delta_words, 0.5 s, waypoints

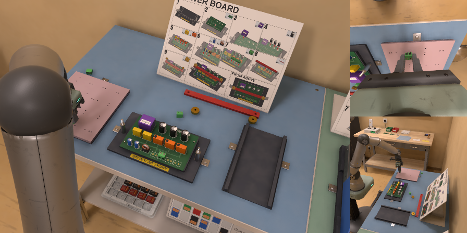R -271 718 597, 5 99 11, -94 1 35, 19. Base. Camera 760, 4 76 65, 100 -6 0

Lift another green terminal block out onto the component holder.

R right 1 down 9 away 2 tipaway 1 cw 2 close 19 B500500500
